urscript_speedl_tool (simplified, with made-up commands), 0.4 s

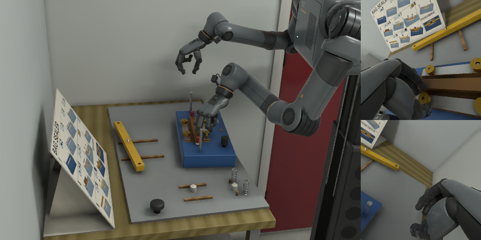R 55 631 1763, -1 100 1, -100 -1 -3, 27, tips 17 25 123, 25 68 124, 6 69 124, -13 40 66. L 117 748 1463, 0 100 1, 74 -1 67, 27, tips 17 -25 123, 25 -68 124, 6 -68 124, -13 -40 66. Base. Camera 840, 1 44 90, 100 -3 0

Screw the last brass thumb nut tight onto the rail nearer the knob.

right: speedl(in_tool([0.000, 0.000, 0.000, 0.00, 0.00, 0.00]), a=5)
right: rq_move(183)
right: set_thumb([0.000, 0.000, 0.000])
right: set_index([0.000, 0.000, 0.000])
right: set_middle([0.000, 0.000, 0.000])
right: set_ring([0.000, 0.000, 0.000])
left: speedl(in_tool([-0.001, 0.002, -0.001, 0.00, 0.00, -0.19]), a=5)
left: rq_move(183)
left: set_thumb([0.000, 0.000, 0.000])
left: set_index([0.000, 0.000, 0.000])
left: set_middle([0.000, 0.000, 0.003])
left: set_ring([0.000, 0.000, 0.000])
set_base([0.000, 0.000, 0.000])
